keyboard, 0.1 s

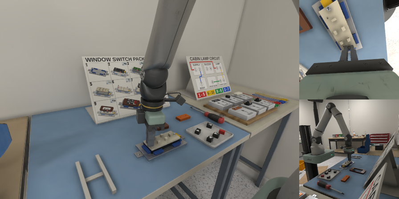R 19 307 417, 1 100 0, 26 0 -97, 8. Camera 346, 2 36 93, 100 -6 0

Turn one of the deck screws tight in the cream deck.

> e6 x8
